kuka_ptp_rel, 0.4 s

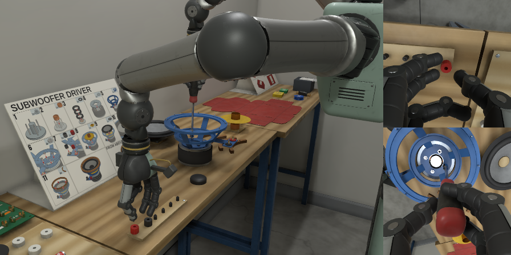R joints 138 -3 -138 93 -41 44 -162, 544 -17 1119, 3 -6 -100, 97 -24 4, 25, tips 0 -19 146, 23 1 142, 0 23 150, -23 0 141. L joints 110 75 -126 106 -73 0 29, 431 466 922, -1 0 -100, 1 100 0, 18, tips 0 18 145, 23 -15 147, 0 -17 146, -23 20 108. Torso joints 784. Base. Camera -15 1076 1380, 43 -84 -32, -88 -47 3

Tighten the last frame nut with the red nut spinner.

R: PTP_REL {A1 -1.89, A2 -0.22, A3 1.32, A4 -1.45, A5 -3.22, A6 -0.09, A7 8.71}
R: GRIP(10.3)
L: PTP_REL {A1 -0.04, A2 -0.05, A3 -0.02, A4 -0.12, A5 0.05, A6 0.05, A7 -0.07}
L: GRIP(17.6)
